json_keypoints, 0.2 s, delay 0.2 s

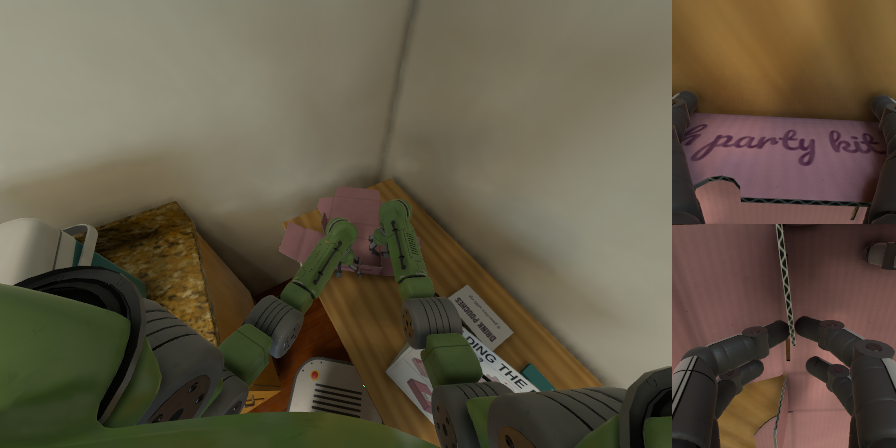R 566 -94 54, 9 0 -100, 0 100 0, 3, tips 18 -3 141, 18 16 147, -18 26 147, -18 -26 146. L 482 56 13, 2 0 -100, -4 100 0, 126, tips 19 74 146, 18 -74 146, -18 -75 146, -18 76 145. Base. Camera 101 12 817, 59 10 -80, 16 -99 0
{"right": {"points": [555.2, -94.2, 173.6, 565.8, -106.1, 54.1, 565.9, -82.9, 54.0], "thumb": [18.1, -2.9, 140.8], "index": [18.4, 16.3, 147.3], "middle": [-18.4, 26.0, 147.1], "ring": [-18.4, -25.5, 145.8]}, "left": {"points": [479.8, 56.1, 133.2, 479.2, 128.8, 13.0, 484.7, -17.2, 13.5], "thumb": [18.7, 74.2, 146.1], "index": [18.4, -73.8, 146.5], "middle": [-18.4, -75.1, 146.0], "ring": [-18.4, 75.7, 145.3]}, "base": [0.0, 0.0, 0.000]}

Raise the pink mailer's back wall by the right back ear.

{"right": {"points": [606.4, -99.4, 188.3, 616.8, -125.8, 68.8, 617.0, -73.6, 68.8], "thumb": [18.1, -23.4, 145.8], "index": [18.4, 25.6, 146.3], "middle": [-18.4, 27.4, 146.2], "ring": [-18.4, -30.9, 145.9]}, "left": {"points": [480.9, 57.0, 124.9, 477.6, 129.9, 4.8, 483.6, -16.1, 5.0], "thumb": [18.8, 74.3, 146.1], "index": [18.4, -73.9, 146.3], "middle": [-18.4, -72.0, 148.0], "ring": [-18.4, 69.8, 148.4]}, "base": [0.3, -0.1, 0.000]}
